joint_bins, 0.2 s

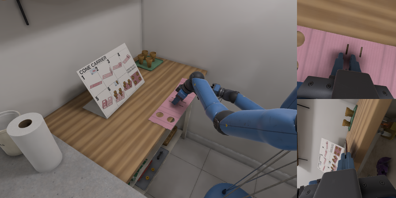R joints 34 -3 82 -79 43 138, 570 -368 889, 99 13 0, 6 -45 -89, 2. L joints -40 38 58 -21 -78 51, 615 -135 880, 45 8 -89, 16 -99 0, 20. Torso joints 682. Base. Camera 193 610 1591, 50 -58 -64, -76 -65 0

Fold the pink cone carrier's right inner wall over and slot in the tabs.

124 122 147 115 121 78 0 128 128 128 128 128 128 54 128 128 128 128
